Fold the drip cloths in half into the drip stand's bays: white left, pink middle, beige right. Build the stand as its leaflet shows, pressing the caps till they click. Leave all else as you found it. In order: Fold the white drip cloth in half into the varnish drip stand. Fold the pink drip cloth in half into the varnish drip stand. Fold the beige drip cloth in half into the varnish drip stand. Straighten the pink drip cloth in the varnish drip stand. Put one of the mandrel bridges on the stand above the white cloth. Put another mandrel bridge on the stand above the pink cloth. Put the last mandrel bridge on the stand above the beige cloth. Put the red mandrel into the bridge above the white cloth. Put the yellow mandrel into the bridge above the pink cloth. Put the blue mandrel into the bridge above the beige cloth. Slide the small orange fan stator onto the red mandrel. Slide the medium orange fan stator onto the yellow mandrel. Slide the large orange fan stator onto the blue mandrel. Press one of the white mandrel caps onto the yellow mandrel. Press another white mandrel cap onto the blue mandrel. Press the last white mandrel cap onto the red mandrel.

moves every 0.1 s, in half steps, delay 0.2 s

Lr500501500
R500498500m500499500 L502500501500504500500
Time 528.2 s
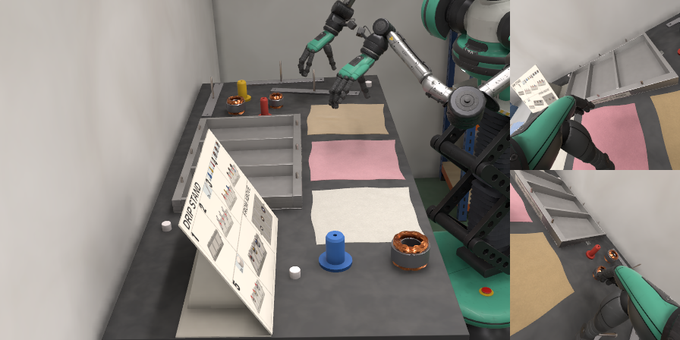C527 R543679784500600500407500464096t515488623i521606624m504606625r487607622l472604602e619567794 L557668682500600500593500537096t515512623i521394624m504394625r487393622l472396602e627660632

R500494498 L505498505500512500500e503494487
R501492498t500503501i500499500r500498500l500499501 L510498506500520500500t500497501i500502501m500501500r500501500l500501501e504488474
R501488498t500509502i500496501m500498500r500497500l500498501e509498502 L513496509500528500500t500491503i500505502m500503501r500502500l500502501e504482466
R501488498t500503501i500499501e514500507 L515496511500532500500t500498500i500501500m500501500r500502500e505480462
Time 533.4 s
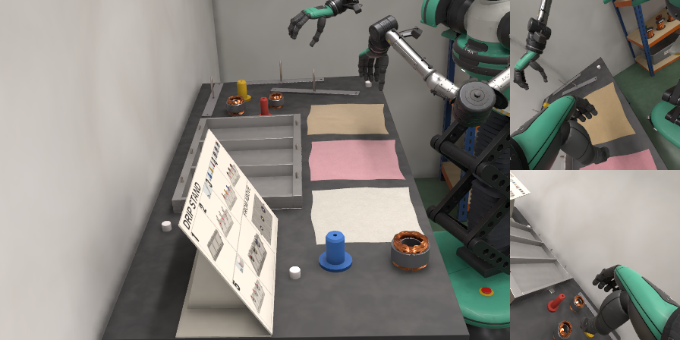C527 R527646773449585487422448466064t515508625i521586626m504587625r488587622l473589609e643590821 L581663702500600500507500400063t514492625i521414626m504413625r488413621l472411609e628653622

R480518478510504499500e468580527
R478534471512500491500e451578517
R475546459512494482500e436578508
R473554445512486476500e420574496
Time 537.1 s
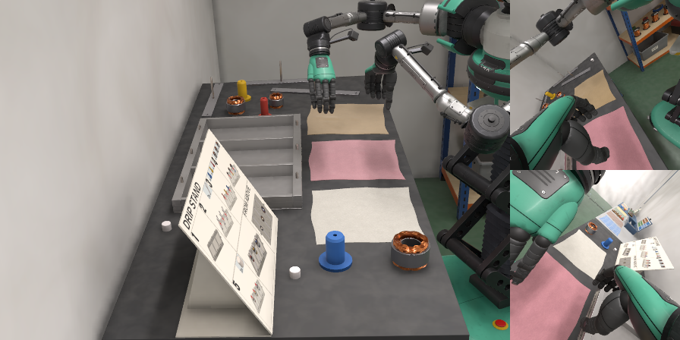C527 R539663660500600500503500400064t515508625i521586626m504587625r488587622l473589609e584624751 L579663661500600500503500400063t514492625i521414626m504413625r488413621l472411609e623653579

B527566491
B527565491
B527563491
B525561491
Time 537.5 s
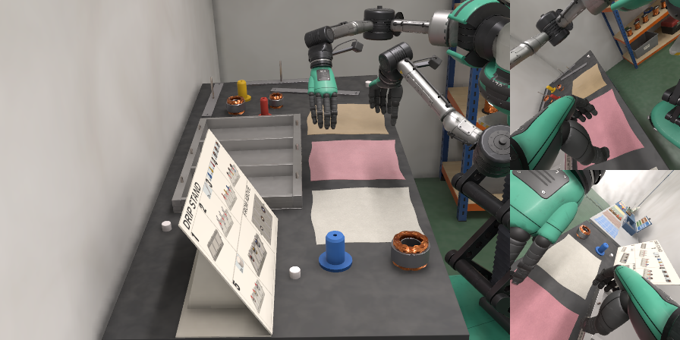C527 R536663629500600500499500400064t515508625i521586626m504587625r488587622l473589609e585624716 L577663629500600500500500400063t514492625i521414626m504413625r488413621l472411609e618653543

B523557492
B521553493
B520547494
B517542494
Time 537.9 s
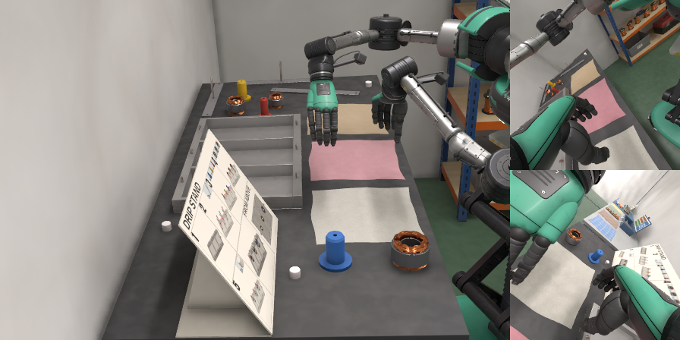C527 R534663605500600500497500400064t515508625i521586626m504587625r488587622l473589609e585624691 L575663604500600501498501400063t514492625i521414626m504413625r488413621l472411609e614653517

L499500504 B514535495
B512528496
B509521497
B505514498
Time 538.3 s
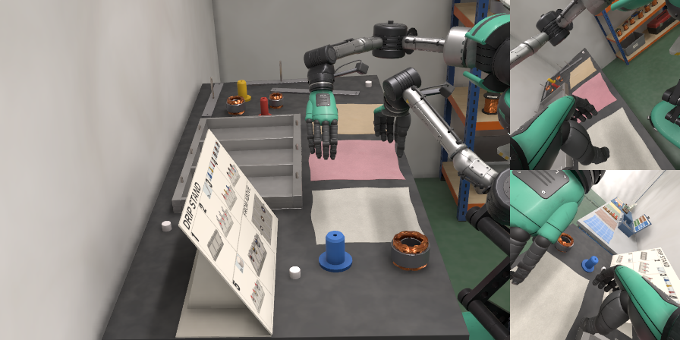C527 R532663588500600500495501400064t515508625i521586626m504587625r488587622l473589609e584624676 L573663587500600501496501400063t514492625i521414626m504413625r488413621l472411609e611653501

B502506500
hold
hold
hold
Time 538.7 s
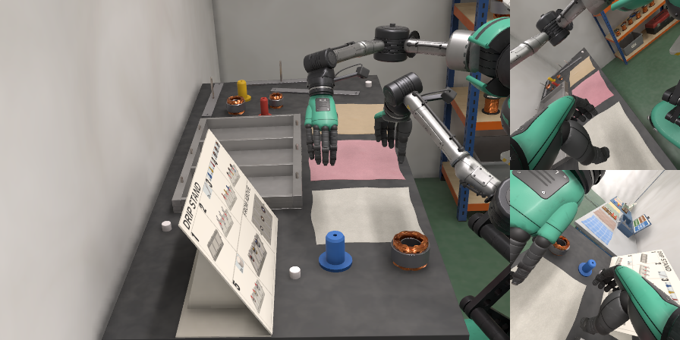C527 R532663584500600500495500400064t515508625i521586626m504587625r488587622l473589609e584624672 L572663582500600501496501400063t514492625i521414626m504413625r488413621l472411609e610653498

hold
hold
hold
hold
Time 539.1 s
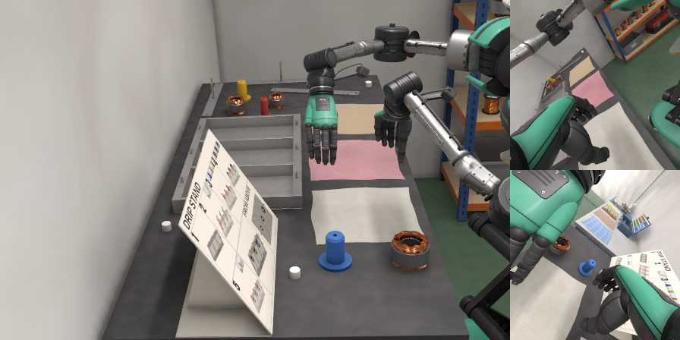C527 R532663584500600500495500400064t515508625i521586626m504587625r488587622l473589609e584624672 L572663583500600500496500400063t514492625i521414626m504413625r488413621l472411609e610653498

hold
R500510500e498526499 L500508500e499514502
R500526498e493562496 L500524498e497534505
R500544498501500498500e490586494 L498542499500500498500e493552504
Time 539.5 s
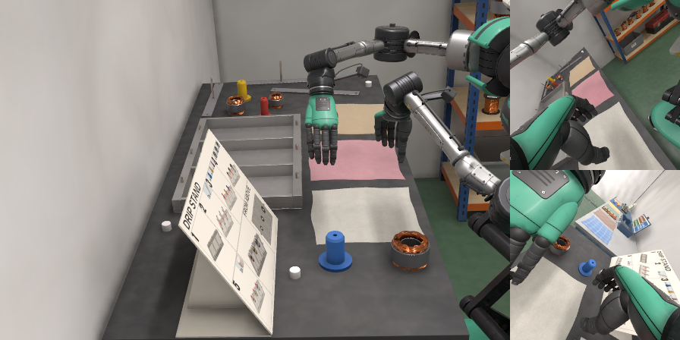C527 R532663584500600500495500400064t515508625i521586626m504587625r488587622l473589609e584626672 L572663583500600500496500400063t514492625i521414626m504413625r488413621l472411609e610654498

R496552501e490592494 L498552500e490560502
R498554500e490590494 L498554500e490564501
R500548500e491580496 L500546500e490560501
R502542500e491572496 L502542500e487556499
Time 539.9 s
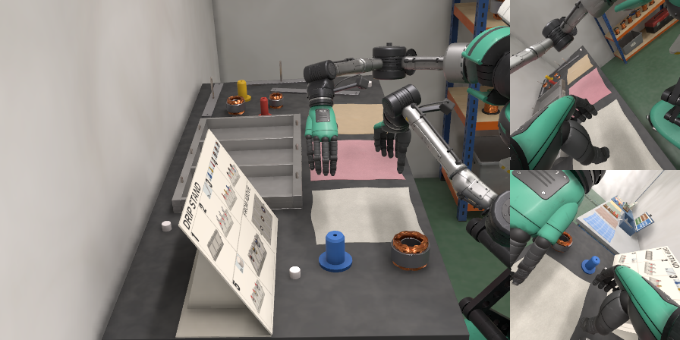C527 R531674584501600500495501400064t515508625i521586626m504587625r488587622l473589609e582645671 L572673583501600500496500400063t514492625i521414626m504413625r488413621l472411609e609667498

R502540500e491570496 L502540500e487554499
R500538500e490570494 L500538500e485552500
R500536500e490570494 L500536500e484550500
R502530500e488570493 L502532501e482550501
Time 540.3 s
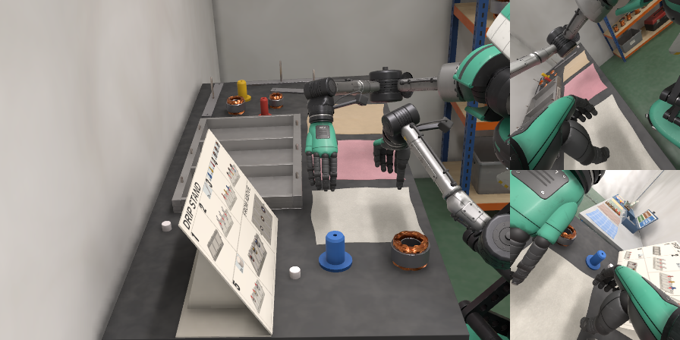C527 R531682584501600500495500400064t515508625i521586626m504587625r488587622l473589609e580657670 L572682582501600500496500400063t514492625i521414626m504413625r488413621l472411609e607676498

R502516500500500502500e485564489 L502520501e478542502
R502502501e491542490 L502502501500500502500
R502496501
hold
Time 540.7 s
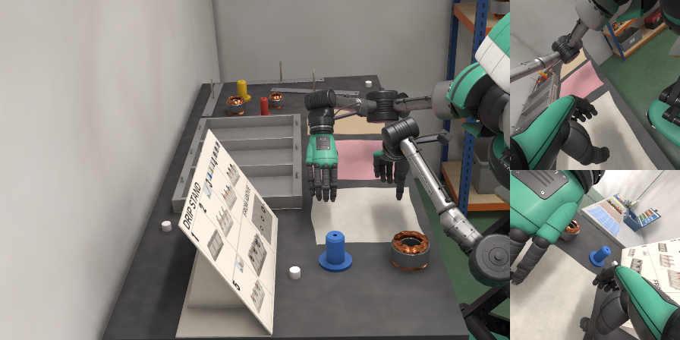C527 R531689584500600500495500400064t515508625i521586626m504587625r488587622l473589609e577674668 L572689583500600500496500400063t514492625i521414626m504413625r488413621l472411609e602687499

hold
hold
hold
Le493470473
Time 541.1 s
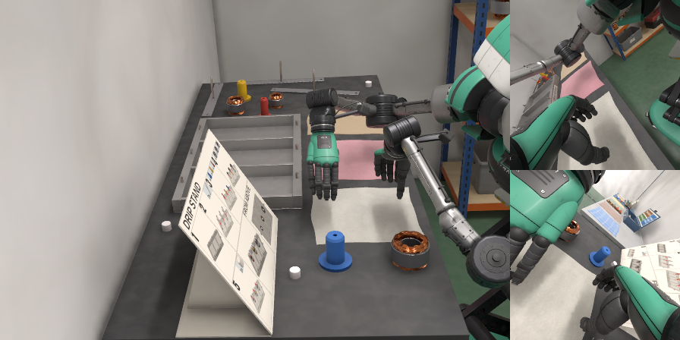C527 R532688584500600500495500400064t515508625i521586626m504587625r488587622l473589609e578674668 L573688583499600501496501400063t514492625i521414626m504413625r488413621l472411609e602686499

Le490440451
Le491426449
Le494424454
R500500500 Le498422459
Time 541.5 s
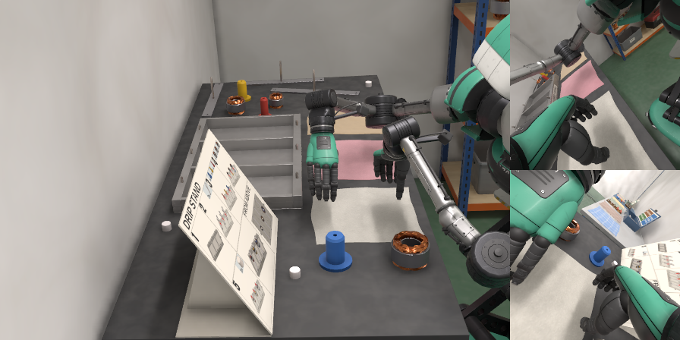C527 R532688584500600500495500400064t515508625i521586626m504587625r488587622l473589609e578674668 L572688583500600500496500400063t514492625i521414626m504413625r488413621l472411609e601680494

Le500422467
Le501422473
Le505422478
Le507420486
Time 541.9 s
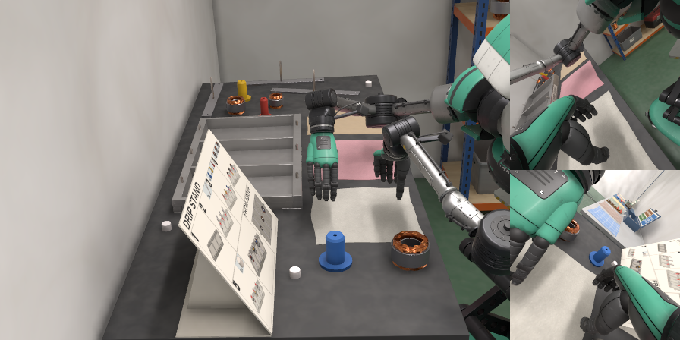C527 R532688584500600500495500400064t515508625i521586626m504587625r488587622l473589609e578674668 L573688583500600500495500400063t514492625i521414626m504413625r488413621l472411609e600663485

L500498498e508424492
Le507454494
hold
hold
